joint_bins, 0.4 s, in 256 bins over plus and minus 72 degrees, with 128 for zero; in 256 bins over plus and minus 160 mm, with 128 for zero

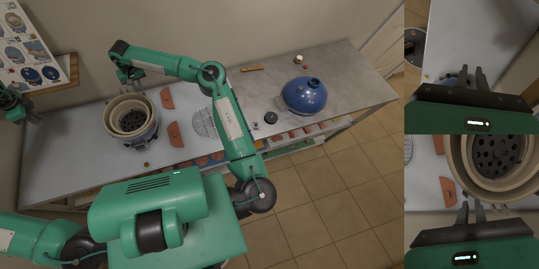R joints 104 1 -101 57 -73 89 46, 695 56 206, 0 0 -100, -15 99 0, 15. L joints 114 63 -99 90 -79 103 -49, 585 450 281, -1 0 -100, 97 23 -1, 19. Torso joints 578. Base. Camera 45 -76 940, 40 -11 -91, -29 -96 -1

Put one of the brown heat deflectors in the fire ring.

126 133 132 130 123 130 66 35 128 128 128 128 128 128 128 45 128 128 128 128
